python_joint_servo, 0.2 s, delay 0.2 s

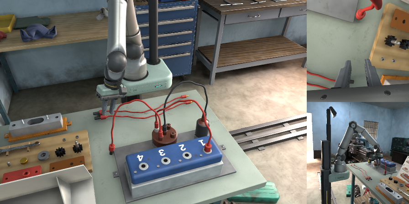R joints 33 14 14 119 -26 40 -21, 449 -208 149, 9 -27 -96, 33 -90 29, 25. Torso joints 527. Base. Camera 1272 -255 819, -76 23 -61, 29 96 -1
arm.servo_j([0.576, 0.242, 0.244, 2.078, -0.458, 0.702, -0.361])
arm.gripper.move(0.025)
torso.move(0.527)
base.move(0.000, 0.000, 0.000)

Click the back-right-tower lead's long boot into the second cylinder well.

arm.servo_j([0.557, 0.252, 0.230, 2.074, -0.504, 0.713, -0.332])
